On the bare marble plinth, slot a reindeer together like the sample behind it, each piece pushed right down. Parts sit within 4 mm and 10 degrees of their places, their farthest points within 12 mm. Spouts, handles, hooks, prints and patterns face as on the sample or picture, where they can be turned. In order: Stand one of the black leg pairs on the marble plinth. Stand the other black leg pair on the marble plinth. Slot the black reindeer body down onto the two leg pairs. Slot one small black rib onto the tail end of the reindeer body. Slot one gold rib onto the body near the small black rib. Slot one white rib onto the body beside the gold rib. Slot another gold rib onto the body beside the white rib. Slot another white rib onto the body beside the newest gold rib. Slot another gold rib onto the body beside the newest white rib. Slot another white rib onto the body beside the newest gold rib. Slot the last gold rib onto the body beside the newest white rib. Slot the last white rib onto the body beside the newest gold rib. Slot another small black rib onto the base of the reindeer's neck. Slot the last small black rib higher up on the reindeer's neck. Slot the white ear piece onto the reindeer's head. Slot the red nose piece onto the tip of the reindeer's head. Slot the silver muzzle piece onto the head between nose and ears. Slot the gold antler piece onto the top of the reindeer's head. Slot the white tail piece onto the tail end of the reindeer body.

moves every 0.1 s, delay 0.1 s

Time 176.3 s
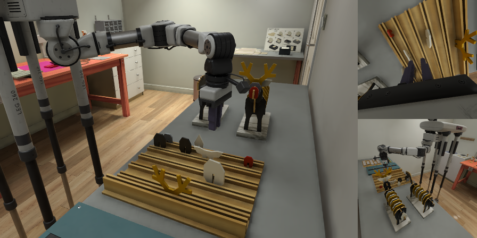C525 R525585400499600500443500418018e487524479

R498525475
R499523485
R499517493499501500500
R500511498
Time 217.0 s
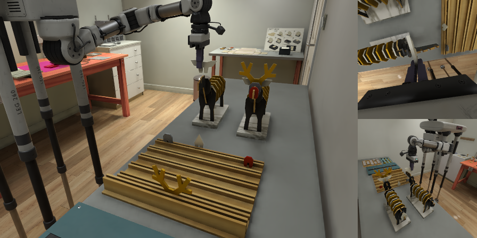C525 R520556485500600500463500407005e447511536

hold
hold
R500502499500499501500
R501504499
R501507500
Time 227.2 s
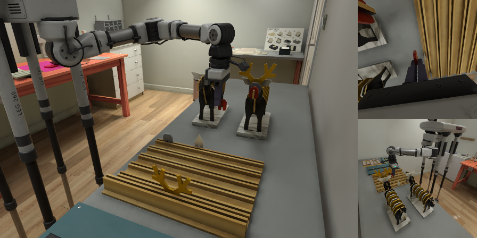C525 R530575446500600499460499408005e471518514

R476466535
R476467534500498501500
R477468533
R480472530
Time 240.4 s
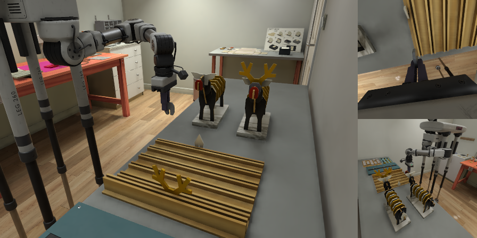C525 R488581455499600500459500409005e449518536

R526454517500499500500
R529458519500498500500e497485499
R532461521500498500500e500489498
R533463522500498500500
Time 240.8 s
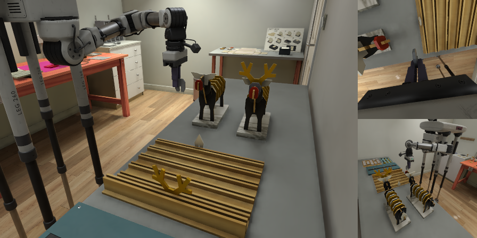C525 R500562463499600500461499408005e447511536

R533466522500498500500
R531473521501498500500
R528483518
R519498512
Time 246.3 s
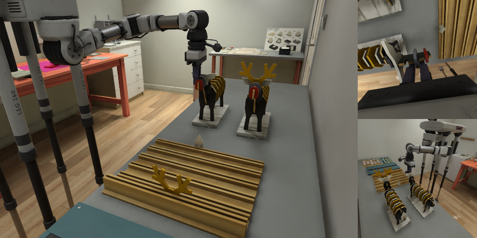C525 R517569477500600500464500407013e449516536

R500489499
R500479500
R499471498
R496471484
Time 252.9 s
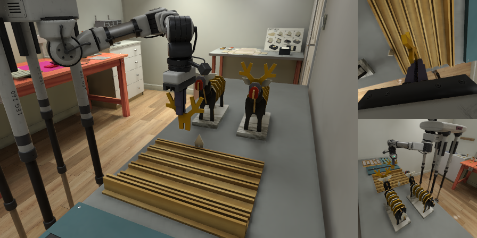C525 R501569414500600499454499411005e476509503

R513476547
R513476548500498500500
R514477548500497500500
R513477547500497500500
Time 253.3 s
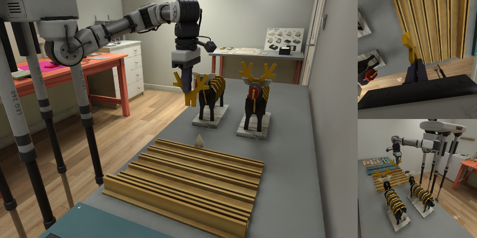C525 R507559435500600499457500410005e466506517

R513476547501498500500
R513476548501498500500e479496520
R513477547500497501500e481499518
R513478547500497500500
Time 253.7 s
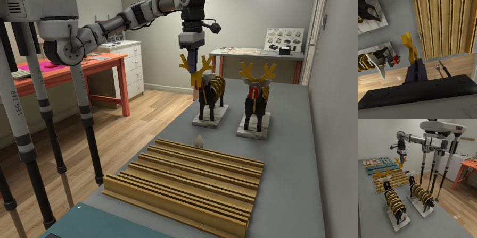C525 R513548456500600500460500408005e456504527

R513479546501498500500
R511486541501498500500
R509496535500498500500
R507507522
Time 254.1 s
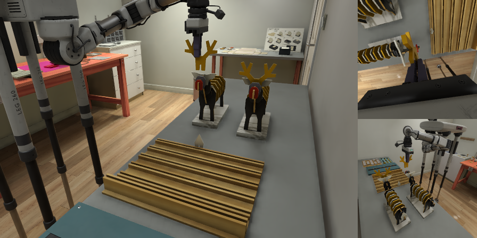C525 R517541475500600500464500407005e450504532

R503513510
R501512502
R500508500
R500506500
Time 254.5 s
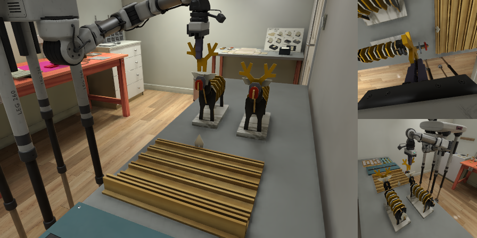C525 R519546479500600500464500407005e449506533

R500505501
R500503500
hold
hold
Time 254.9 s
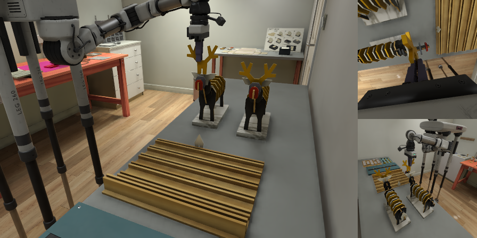C525 R519547479500600500464500407005e449507533

hold
R500502500501500500500
R500504500
R500507500501500500500
R501509500
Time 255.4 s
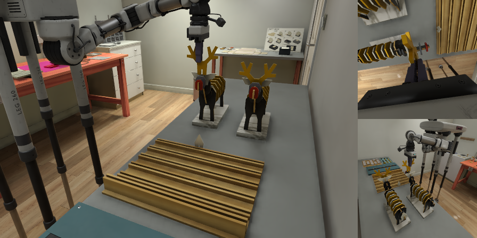C525 R519549479500600501464500407005e449507533

R501510502
R501510503
R502511504
R502514505
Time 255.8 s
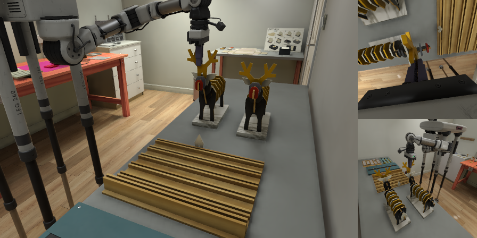C525 R519552480500600500464500407005e449509534

R502513504
R501509503
hold
R501504502
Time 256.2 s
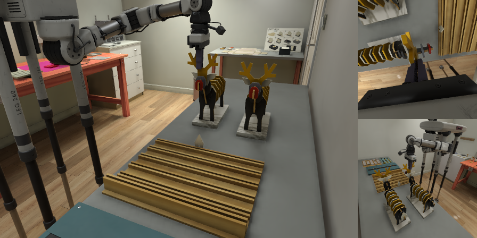C525 R519555481500600500464500407005e449510534

hold
hold
R501504503499500501500
R502505503497500502500
R502506504497500502500
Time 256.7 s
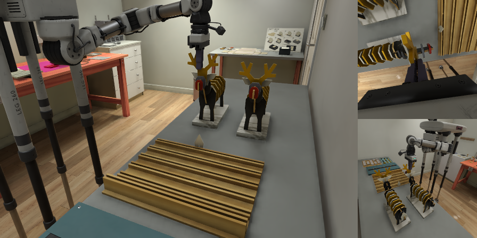C525 R519555481499600497464497407005e449512535

R502507503
R501508503
R501509503
hold
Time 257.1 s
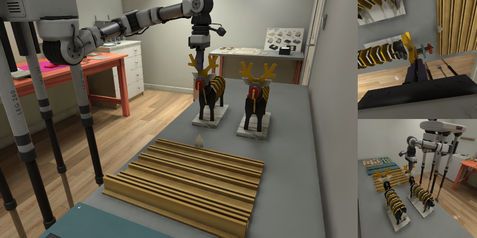C525 R520556482498600496463495407005e448513535

hold
R501511502503499500500
R501513502504499499500
R501513502504500499500
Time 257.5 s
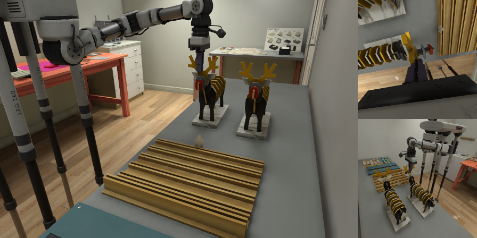C525 R520559482499600497463497407005e448513535

R501512502504500499500
R501510502
R501509503
hold
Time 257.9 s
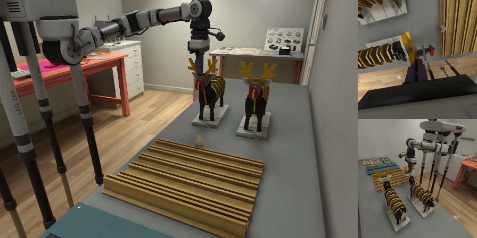C525 R519560481500600500463500407005e448513535

R502508502
R501505501
R500501500
R500500500
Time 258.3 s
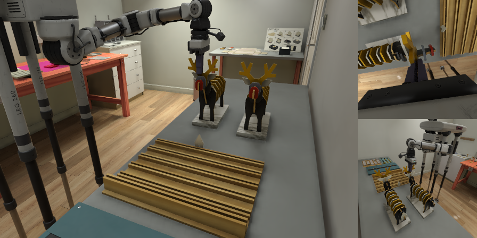C525 R520560481500600500463500407005e449513535

hold
hold
R500501500501499500510
R501501500500500500508
R501501500500500500500
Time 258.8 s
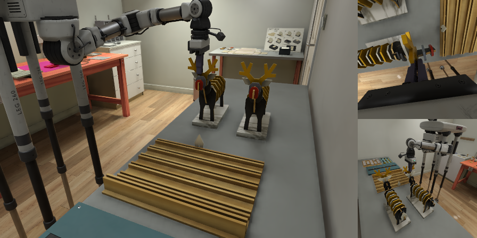C525 R519560481500600501464501407005e449512535

hold
hold
hold
R499498500
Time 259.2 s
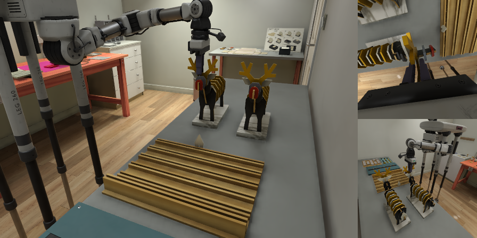C525 R520560481500600501464501407013e449512535

R499494500
R500487500
R500480500
R500472500
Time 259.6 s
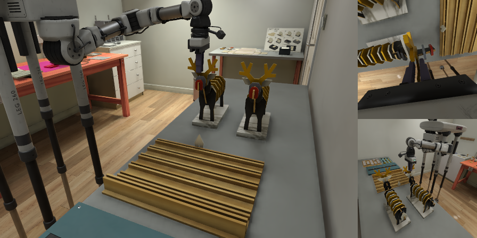C525 R520556481500600501464501407013e449510534

R500465500
R498466493500500499500
R494475482499500498500
R491494473499500497506
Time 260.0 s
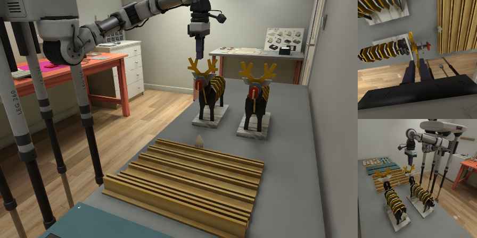C525 R519542479501600501464501407013e449503532

R491518468498500496500
R491535467498500496500
R491540468498500496500
R491540469498500496500e509520500
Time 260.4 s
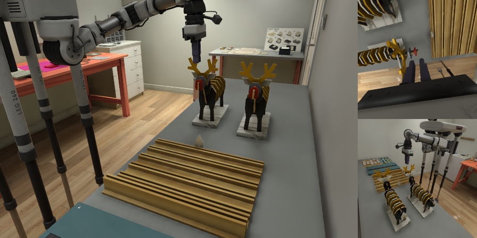C525 R515551465507600498464501407018e451507532

R492540470498500496500
R494542471498500496500
R495543474498500496500
R497545477498500496500
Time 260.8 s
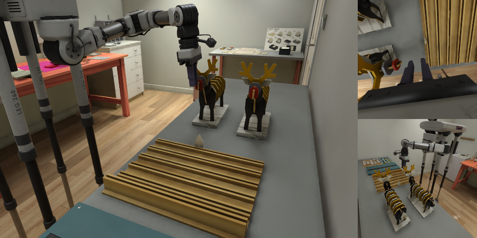C525 R512569453513599496464501407019e456516530

R500547480498500496500
R503546484498500497500
R504543488
R505538493499500499500
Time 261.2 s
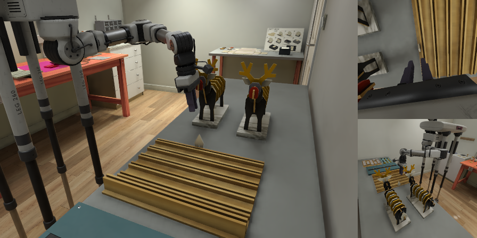C525 R512589444517598493464500407019e461525527

R505531496
R504522498
R503514499500500499500
R502508499
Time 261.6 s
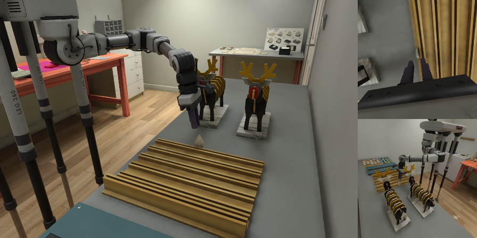C525 R514602443518598493464500407019e463531526

hold
R500500500
hold
hold
R501505500
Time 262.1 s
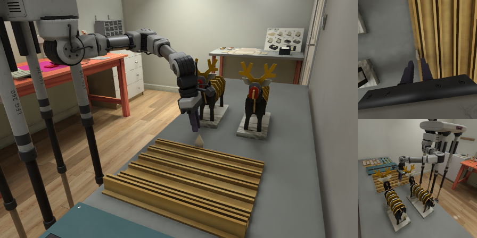C525 R514603443519598493464500407019e463531526

R502512499499500500500
R504519499
R505521499
R504517499
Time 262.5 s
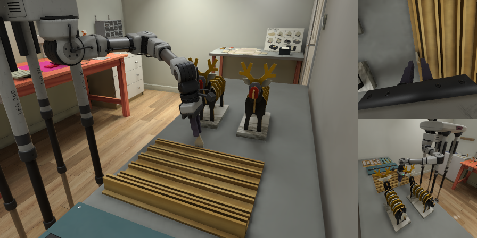C525 R516610442519598492464499407019e464535525

R502511499
R501505499
hold
hold
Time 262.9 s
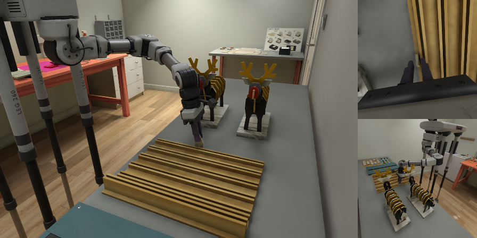C525 R517613442519598492464499407019e464537524

R500500500500500500481
hold
hold
hold
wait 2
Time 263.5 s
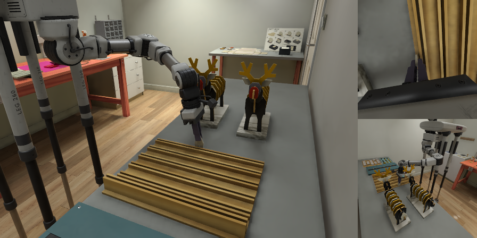C525 R517613442519598492464499407005e464537524

hold
hold
R500489500e499499501
R500477500e498493503
R499465501
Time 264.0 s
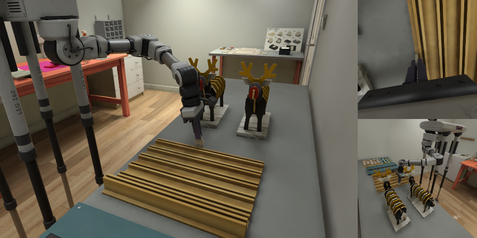C525 R517608442519598492464499407004e464536525

R500456501
R500449500
R500446500
R500445500
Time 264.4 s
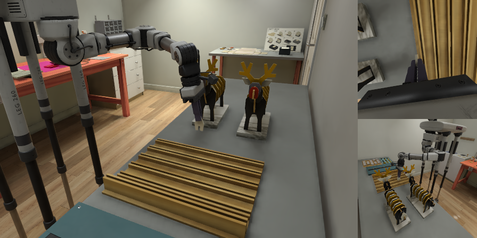C525 R517587442519598492464499407004e463524526

R500446500
R500446500
R500445500
R499445500
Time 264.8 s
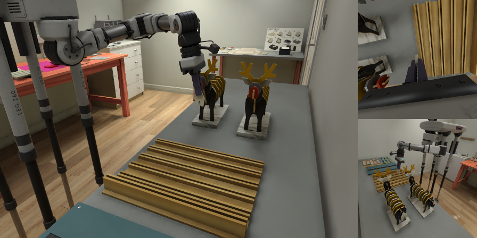C525 R517562442519598492464499407004e461512525

R500445500
R500446501
R501447504
R504449513
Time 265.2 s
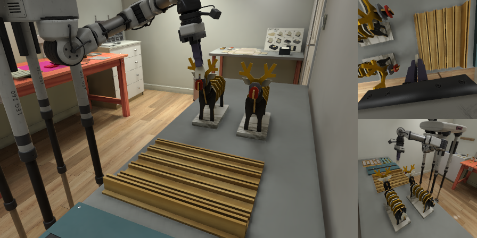C525 R517538443519598492464499407004e459501522

R508455524
R512470537
R515484547
R517498551e487511517
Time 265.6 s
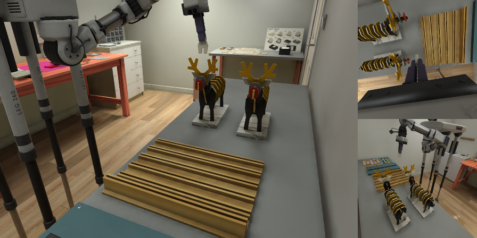C525 R521524458519598492464499407004e454498526

R517506552e489516517
R517510552e488515516
R517511552
R517511552
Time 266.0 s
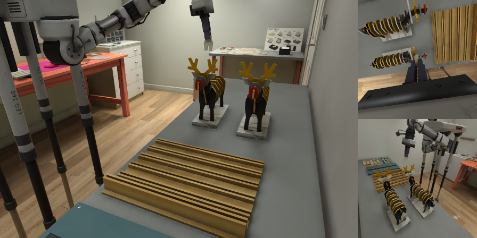C525 R528528481519598492464499407004e449504532

R517511551
R517511551
R517511551
R517510552
